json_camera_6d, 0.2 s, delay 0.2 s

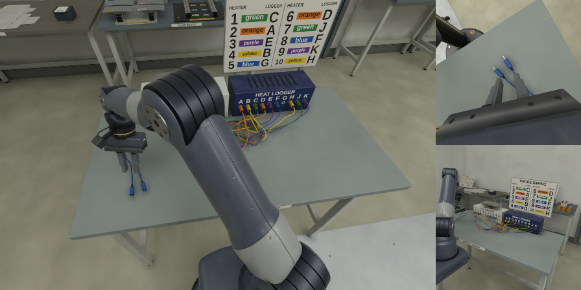R -274 73 672, -4 87 49, -100 -7 4, 26. Base. Head -9 50. Camera 648, 1 -64 -77
{"arm": {"position": [-0.274, 0.073, 0.672], "rotation": [-0.065, 0.488, -0.870, -0.997, -0.066, 0.037], "gripper": 0.026}, "base": [0.000, 0.000, 0.000], "head": [-0.151, 0.879]}

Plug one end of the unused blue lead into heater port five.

{"arm": {"position": [-0.280, 0.112, 0.666], "rotation": [0.189, 0.478, -0.858, -0.980, 0.147, -0.134], "gripper": 0.026}, "base": [0.000, 0.000, 0.000], "head": [-0.151, 0.879]}
